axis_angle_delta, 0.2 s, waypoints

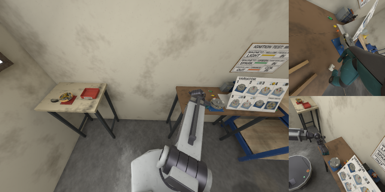R 442 -416 27, -20 -3 -98, 12 -99 0, 12, tips 18 26 104, 17 70 106, 7 36 86, -9 31 78, -18 32 70. Base. Camera 31 159 760, 65 -9 -75, -14 -99 0

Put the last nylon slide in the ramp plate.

position: 0.0 0.0 -1.3; gripper: 1.3; thumb: 0.0 0.0 0.0; index: 0.0 0.0 0.0; middle: 0.0 0.0 0.0; ring: -0.1 -0.1 -0.1; little: 0.0 0.0 0.0
base: 0.0 0.1 0.0
